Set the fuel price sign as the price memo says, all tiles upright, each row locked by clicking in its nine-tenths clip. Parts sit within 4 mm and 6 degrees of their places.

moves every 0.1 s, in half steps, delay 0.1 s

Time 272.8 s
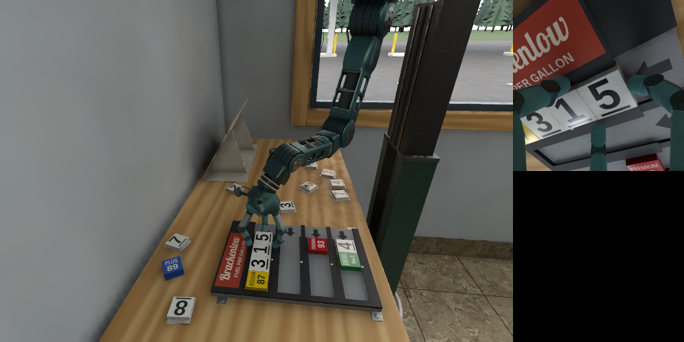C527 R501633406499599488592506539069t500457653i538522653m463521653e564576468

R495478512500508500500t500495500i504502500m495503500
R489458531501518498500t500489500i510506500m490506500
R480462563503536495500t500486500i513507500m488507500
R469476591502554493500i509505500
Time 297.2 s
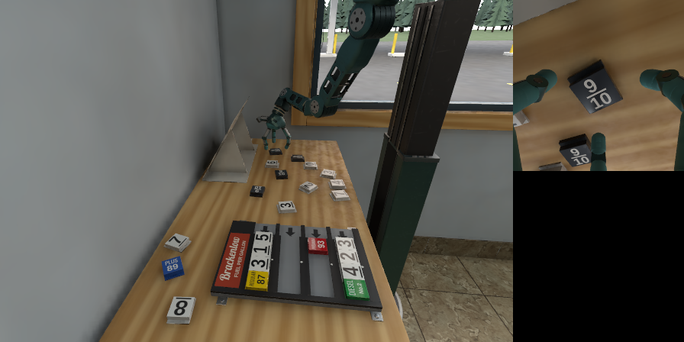C527 R520631576500600500582500557097t500443652i549528652m450529653e564569528

R499532498t500508500i493496500m506496500
R499530498t500512500i489494500m510494500
R500518500t500512500i489494500m510494500
R500508500t500512500i490494500m510494500
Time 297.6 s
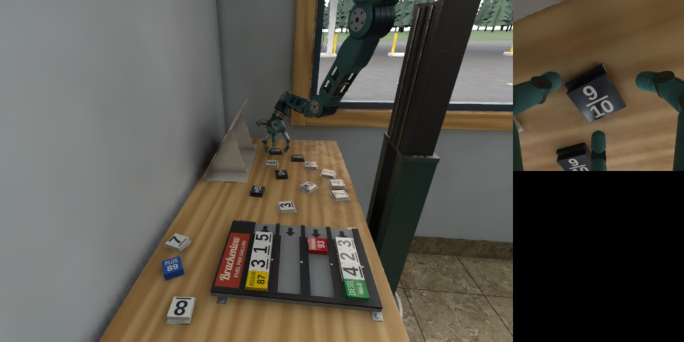C527 R520636576500600500582500557084t500450652i543525652m455526653e564569528

Rt500512500i490494500m510494500
Rt500512500i490494500m511494500
Rt500512500i490494500m511494500
Rt500500499i490494500m501500499
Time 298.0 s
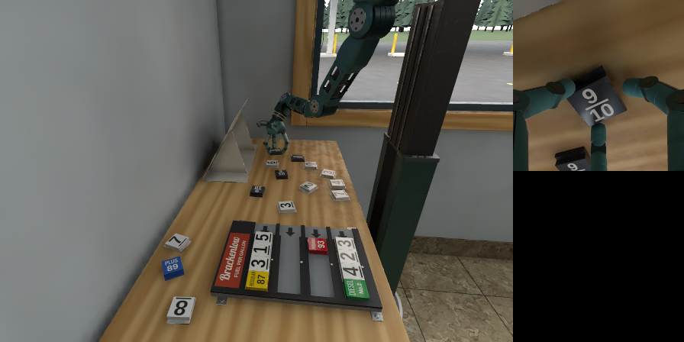C527 R520636576500600500582500557057t500464653i530517652m465520653e564569528

Rt500506497i497498498m508496497
Rt500510496i494496496m514492495
Rt500515496i490494495m519489494
R499496498
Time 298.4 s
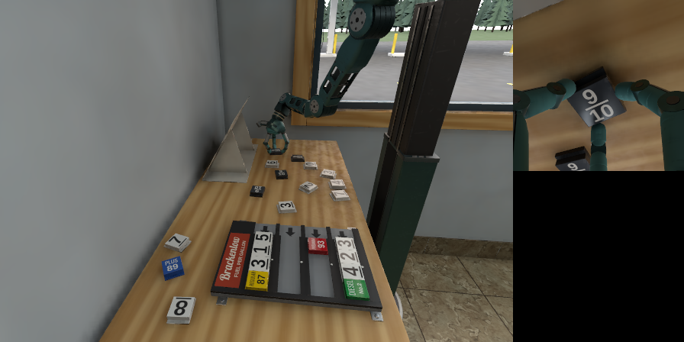C527 R520636576500600500582500557053t500464652i524514651m465520653e564569528

R497474490505494503500
R491448478511484507500
R480440448519464513500
R470446417526444517500
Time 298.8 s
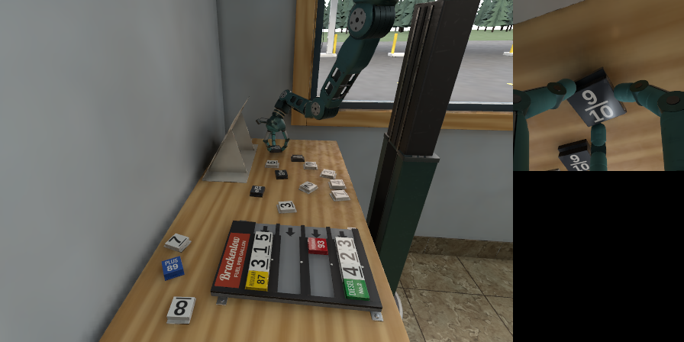C527 R518629573496600506576499565053t500464653i524514650m465520653e566573520

R469464399533428519500
R471480392537422520500
R474488389539418519500
R479490389541418517500
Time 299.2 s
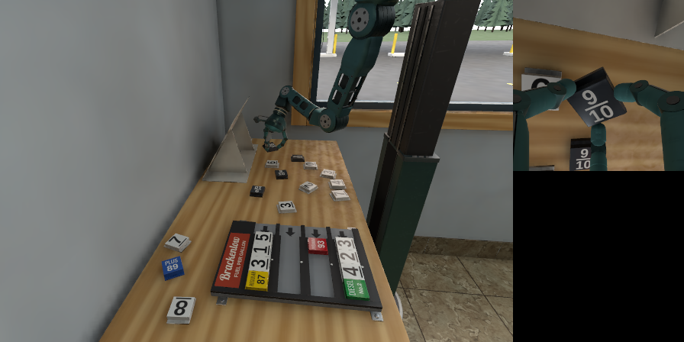C527 R512622554477595522540489591053t500464653i524514650m465520653e571578506

R483494390540418513500
R486496391539416511500
R488496393540416509500
R492496394541416504500
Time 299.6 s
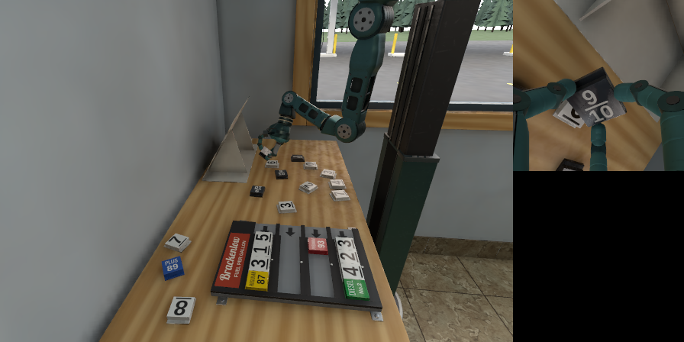C527 R507620530451583527482460590053t500464653i524514650m465520653e583581490

R497498396542414502500
R500498398542414502500
R501498399544414499500
R502500399544412499500
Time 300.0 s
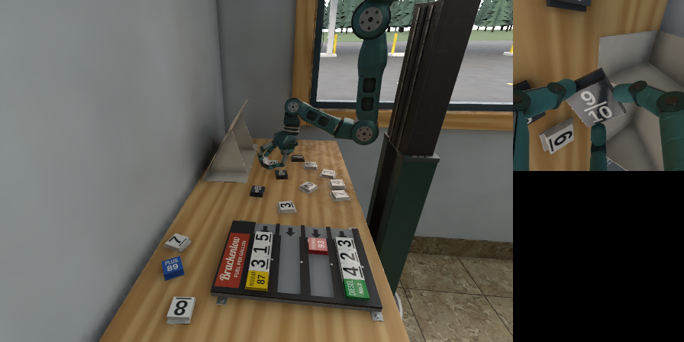C527 R506619506435574515437436545051t500464653i522513650m465520653e594580486

R505500400543412497500
R509500401545414497500
R512500402543414497500
R514502404543412497500
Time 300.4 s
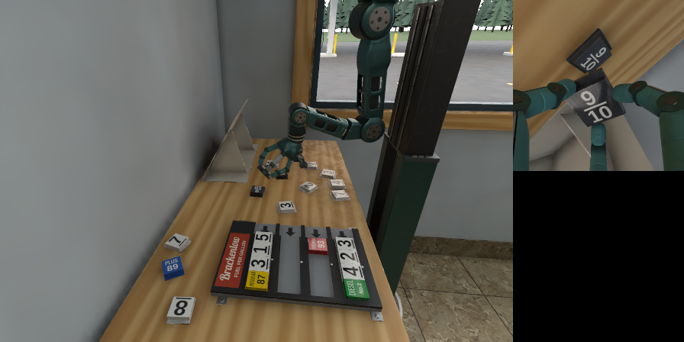C527 R507619483433574496430434474051t500464653i522513650m465520653e597580491

R518502402543410497500
R523502405542410495500
R528502408542412495500
R533504408542412493500
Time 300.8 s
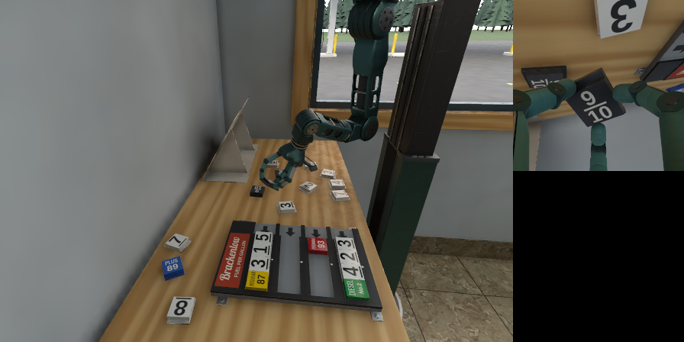C527 R512620459446581477474458413051t500464653i522513650m465520653e590581494

R538504411540408494500
R545506415538408495500
R553506421536408495500
R558506424534406496500
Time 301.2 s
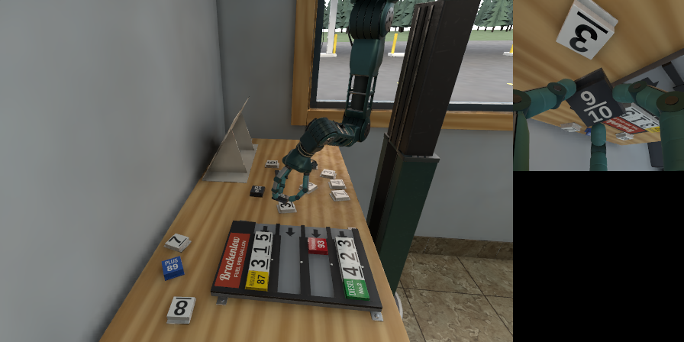C527 R522621440467591474538488408051t500464653i522513650m465520653e585581490

R564506430532404496500
R570506437529404498500
R575508444526406496500
R579508451526406496500
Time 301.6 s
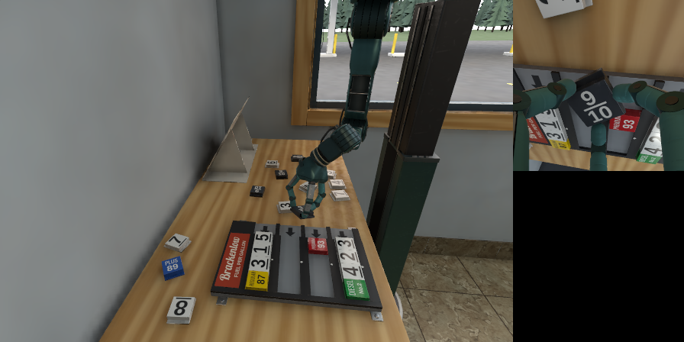C527 R535622426484597480586503448051t500464653i522513650m465520653e584581489

R586510459525402494500
R584514468523406493500
R569524479519426494500
R546530488513452494500
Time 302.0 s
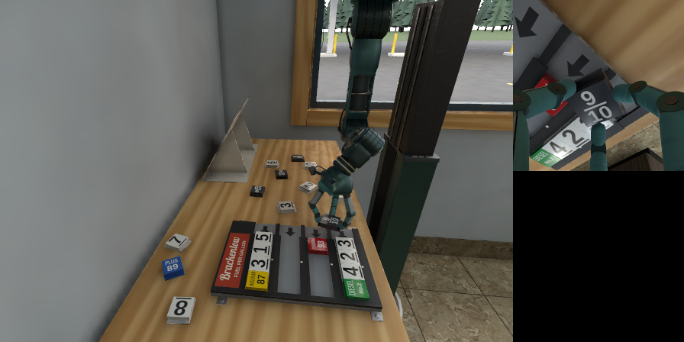C527 R554625417497600494598504519051t500464653i522513650m465520653e584581488

R524520495505476494500
R508506500
hold
hold
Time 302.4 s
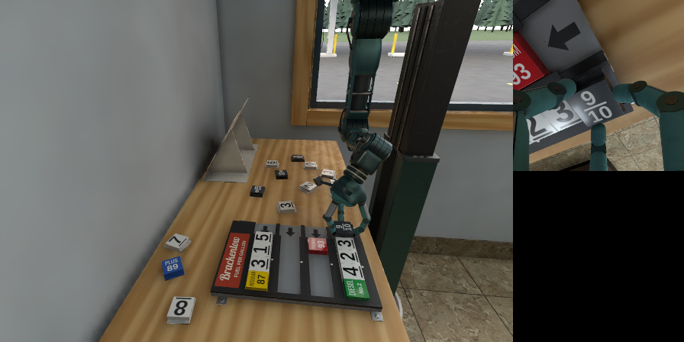C527 R560629416500600500591500541051t500464653i522513650m465520653e584581488

R499510504492500500500
R500518506485500500500
R499516504488502502500
R498512501
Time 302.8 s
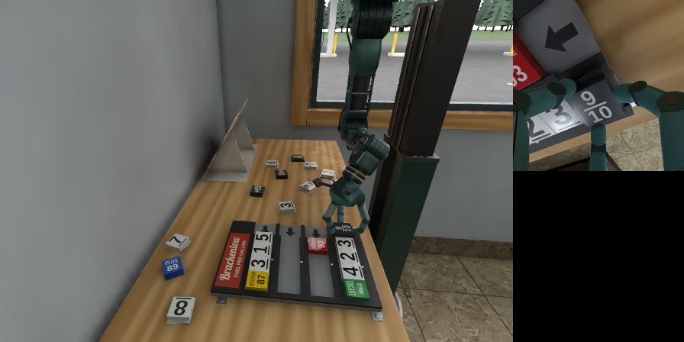C527 R560632416500600494591502541051t500464653i522513650m465520653e584581493

R501510498
R504508499
R506506498
R506506500
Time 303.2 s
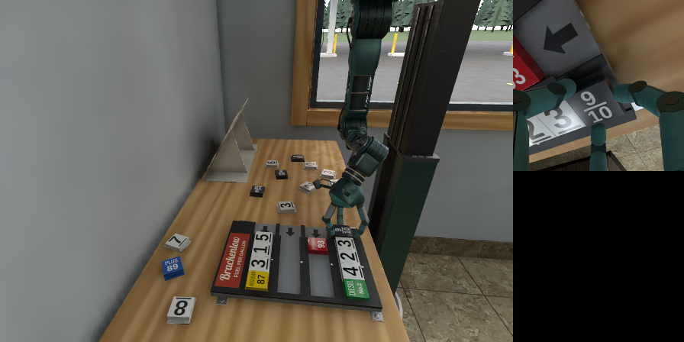C527 R560633416499600492591504540051t500464653i522513650m465520653e584581493

R504502499t500513496i492495497
hold
hold
R502502499t500507498i496498498m508495498
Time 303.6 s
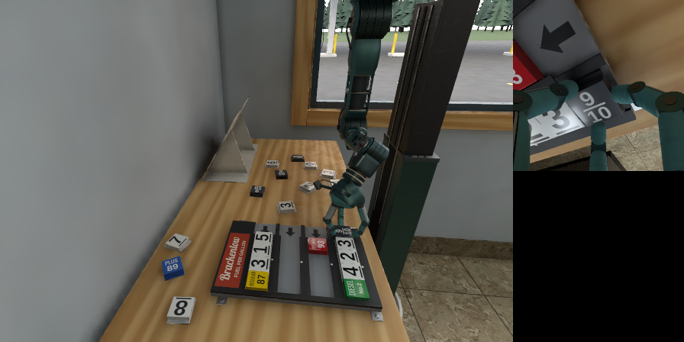C527 R561633416499600492591504540047t500466652i521512650m468519652e584581493

Rt500501500i501500500m501500500
R499500498t500499500m499500500
R498500499t500498500i501501500m499501500
R499498498t500498500i502501500m498501500
R499492498t500497500i502501500m498501500
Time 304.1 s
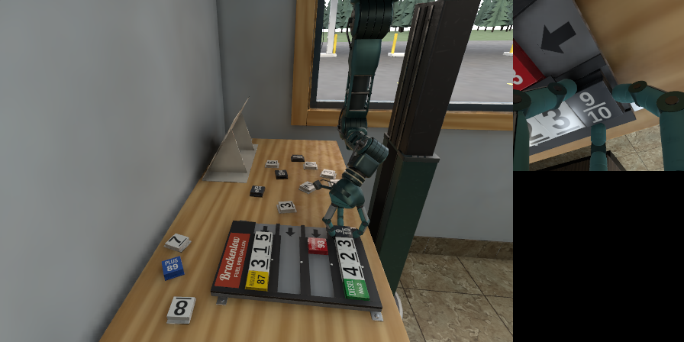C527 R561633416500600492591503540051t500464653i523513650m466520653e584581493

R500476492498502501500t500493500i511506501m494503500
R500464485492504502500t500494500i511507502m496502500
R502466487486502502500i510506502m499501500
R500478487482500501500t500499500m501499500
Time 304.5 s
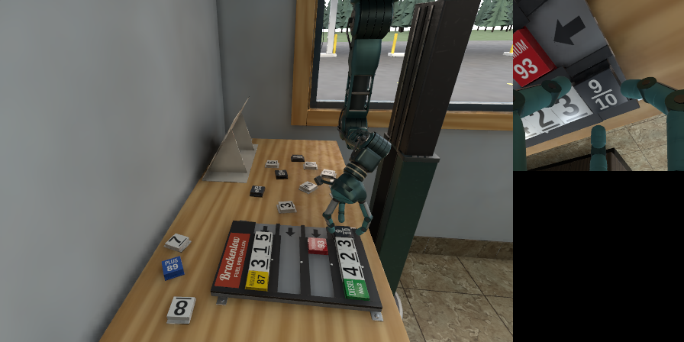C527 R561627414498599487592507539067t500458653i533519652m462522653e584581493

R496492472482500501500
R493500456486500502500i502501500
R496508459492500500500
R499516475
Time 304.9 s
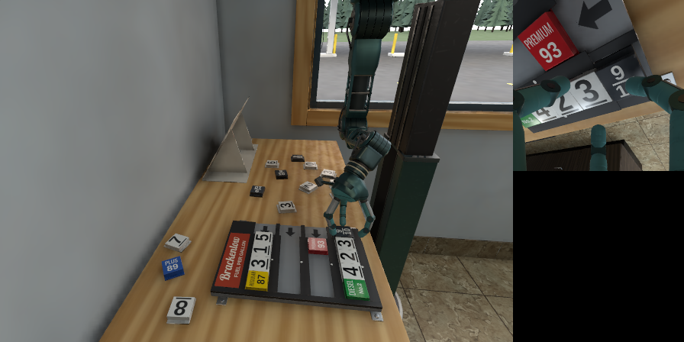C527 R560626407497597477592512538068t500457653i536521652m463522653e584581493

R499520490
R500522500
R501520502
R500524500
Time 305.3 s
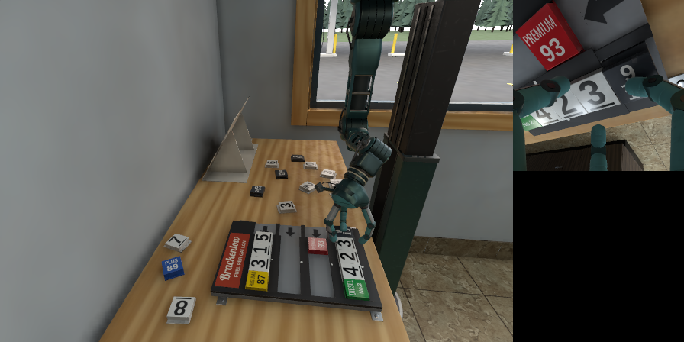C527 R560629405497597477592512538066t500457653i534519650m463521653e584581490

R499522496498500501500i504502503
Ri505503505
Ri506503505
Ri507504506
